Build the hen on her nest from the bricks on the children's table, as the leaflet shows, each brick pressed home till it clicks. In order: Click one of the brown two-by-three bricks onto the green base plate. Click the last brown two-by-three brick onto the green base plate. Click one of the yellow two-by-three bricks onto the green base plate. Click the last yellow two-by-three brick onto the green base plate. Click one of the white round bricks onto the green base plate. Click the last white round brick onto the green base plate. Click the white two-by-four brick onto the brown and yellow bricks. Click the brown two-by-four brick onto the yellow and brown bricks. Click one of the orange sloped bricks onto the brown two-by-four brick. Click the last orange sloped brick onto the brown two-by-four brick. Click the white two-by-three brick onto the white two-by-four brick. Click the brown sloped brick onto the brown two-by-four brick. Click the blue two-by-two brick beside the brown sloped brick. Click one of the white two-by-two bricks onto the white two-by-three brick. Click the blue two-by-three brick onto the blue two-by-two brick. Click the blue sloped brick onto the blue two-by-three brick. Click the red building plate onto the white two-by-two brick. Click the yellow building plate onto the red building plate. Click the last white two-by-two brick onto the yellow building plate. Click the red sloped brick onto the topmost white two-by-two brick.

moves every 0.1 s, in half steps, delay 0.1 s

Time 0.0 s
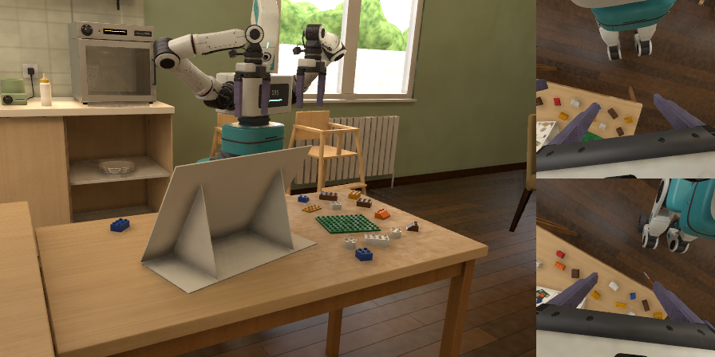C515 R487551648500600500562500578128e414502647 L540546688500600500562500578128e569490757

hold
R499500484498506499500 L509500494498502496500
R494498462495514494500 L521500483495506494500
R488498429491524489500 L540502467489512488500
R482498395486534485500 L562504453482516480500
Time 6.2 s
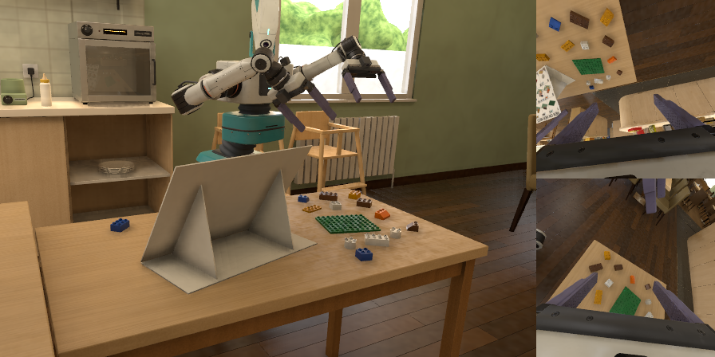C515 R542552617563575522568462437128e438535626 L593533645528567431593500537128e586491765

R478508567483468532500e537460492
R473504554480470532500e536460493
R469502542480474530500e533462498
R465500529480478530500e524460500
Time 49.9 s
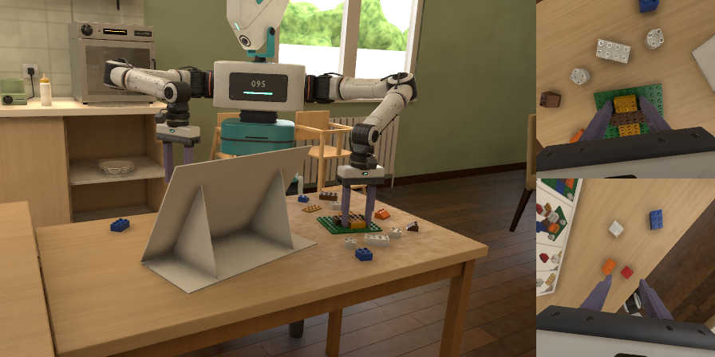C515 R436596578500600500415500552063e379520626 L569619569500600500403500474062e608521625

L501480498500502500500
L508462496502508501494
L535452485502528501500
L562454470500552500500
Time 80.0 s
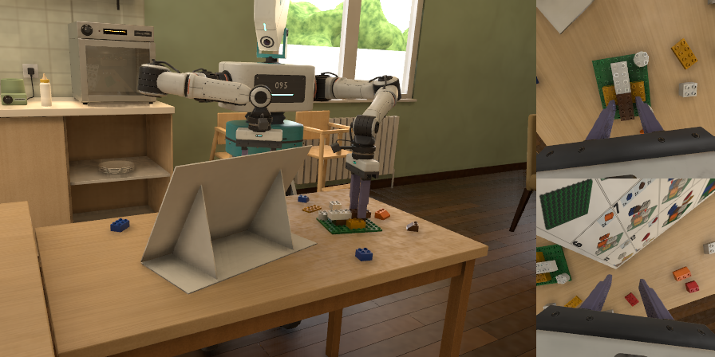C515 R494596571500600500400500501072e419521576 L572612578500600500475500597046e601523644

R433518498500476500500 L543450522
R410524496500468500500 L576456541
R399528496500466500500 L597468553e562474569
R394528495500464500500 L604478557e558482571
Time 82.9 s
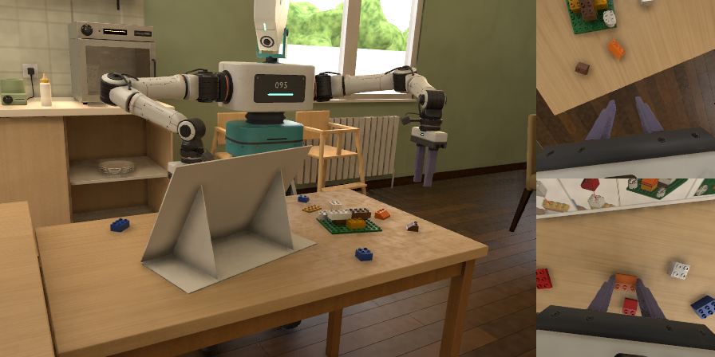C515 R448620569500600500414500449047e384530602 L628596608500600500475500597046e627516683

R502498501500498500490
R509480504500494500490
R523464509500484500500
R558464518500458500500
R593470530500432500500e554488435
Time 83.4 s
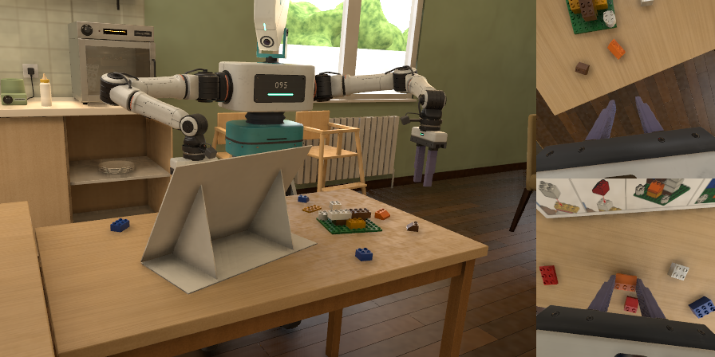C515 R452615570500600500420500440047e387529599 L628596608500600500475500597046e627516683

R612480536500422500500e576486421
R613486537500420500500e592490423
R615488538500418500500e600492428
R615488538501418498500e606488437 Le499498502
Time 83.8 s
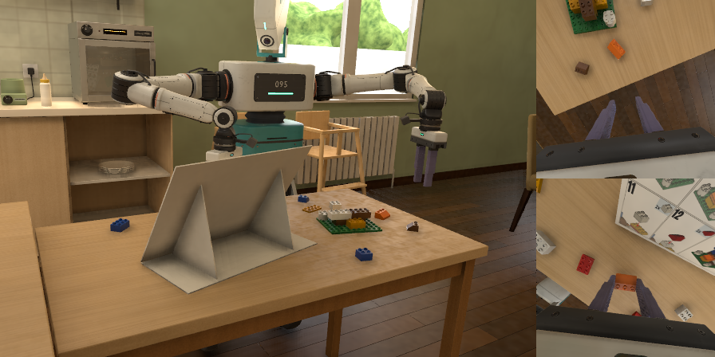C515 R477611578499600499469499405047e407526581 L628596608500600500475500597046e627517683

R614488535501418498500e614488447
R615490531501418498500e619494458
R615492523501418498500e618494470
R617488513501418498500
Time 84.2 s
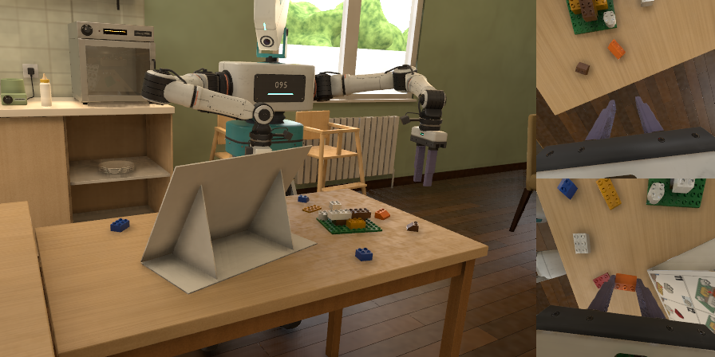C515 R502609586499600500532500405047e434524572 L628596608500600500475500597046e627515682

R619488504499418497500
R619490497499420497500
R619488492499420497500
R619488492501418498500
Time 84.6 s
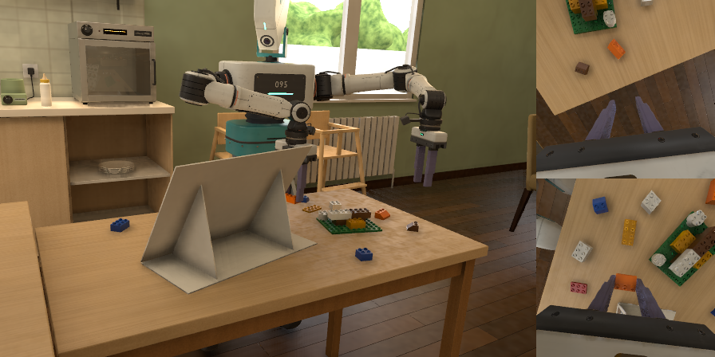C515 R529606586499600500582501443047e460525572 L628596608500600500475500597046e627515682

R619490490498418499500
R614490489498420499500
R601496492499430497500
R581504492498444496500
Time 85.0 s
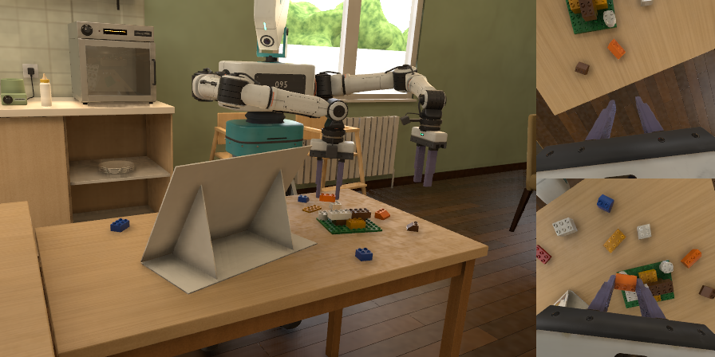C515 R555604585499600501600501502047e484527580 L628596608500600500475500597046e627515682

R553512493498464496500
R526516494498482499500
R509512494498494499500
hold
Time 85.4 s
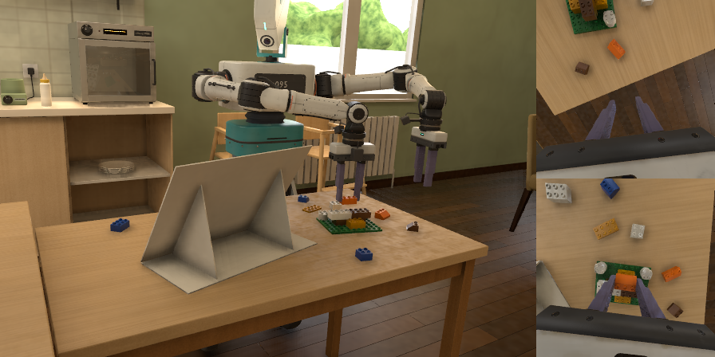C515 R565606585500600500597500526047e491529585 L628596608500600500475500597046e627515682

hold
hold
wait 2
R499500497
hold
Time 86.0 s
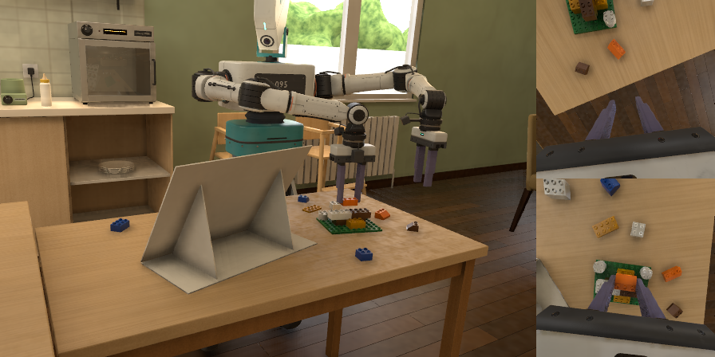C515 R565606584500600500597500525047e490529584 L628596608500600500475500597046e627515682

hold
hold
R499504502500498500500
R498510503
R498516503
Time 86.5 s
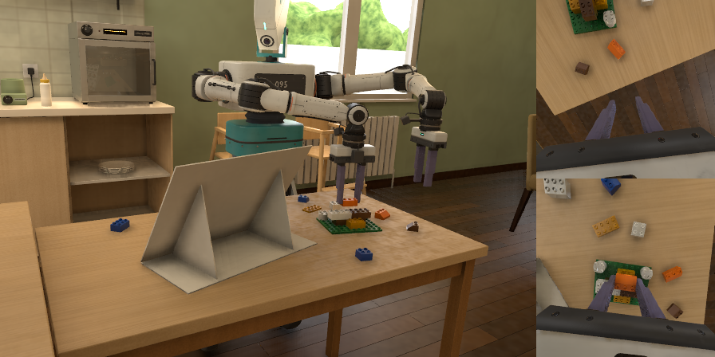C515 R565607584500600500597500526047e490530584 L628596608500600500475500597046e627515682

R500520500
R501520498
R501518498
R501514498
